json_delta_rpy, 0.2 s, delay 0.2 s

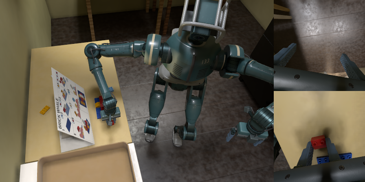R 315 -401 18, 1 -1 -100, 44 -90 1, 31. L 477 246 351, 0 0 -100, 0 100 0, 110. Base. Camera 979 -186 1292, -59 -6 -81, -16 99 4

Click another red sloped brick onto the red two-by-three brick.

{"right": {"position": {"x": -3.7, "y": -2.4, "z": 22.8}, "grip": 0.01}}
